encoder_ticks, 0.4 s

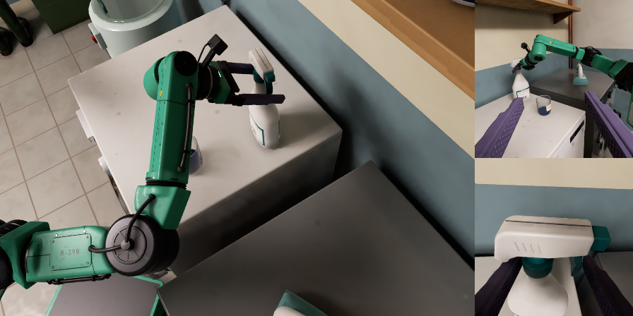R joints -45 100 64 89 -135 77 59, 525 -550 200, 51 -70 -50, -80 -59 0, 76. L joints 54 43 -24 90 -42 82 -52, 408 72 312, -15 -99 -7, -99 14 4, 80. Torso joints 651. Camera -2 -684 826, 47 21 -86, 25 -96 -10
1540,3187,2776,3060,517,2926,2719,76,2662,2539,1776,3070,1566,2982,1462,80,651

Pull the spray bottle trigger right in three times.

1537,3197,2775,3053,520,2925,2723,36,2661,2539,1776,3071,1566,2982,1462,80,651
